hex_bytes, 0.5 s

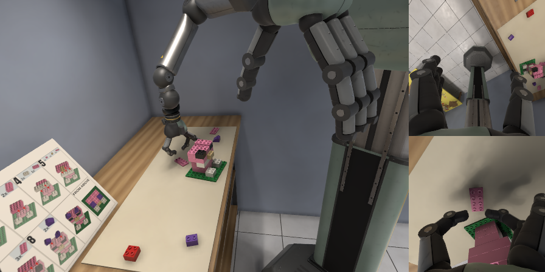R -161 494 823, 0 100 1, 75 0 66, 28, tips 0 -24 129, 23 100 131, 0 22 131, -23 100 131. L 92 103 263, 0 100 0, -61 0 79, 126, tips 0 76 145, 23 -74 147, 0 -74 147, -23 -74 147. Base. Camera 555, -5 46 88, 99 11 0

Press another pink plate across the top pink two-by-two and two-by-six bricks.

7EE7F883D800800800C7580080080080080D7F38008008008008008008007FF800800800800000800800800800800800800800800800800800800800800
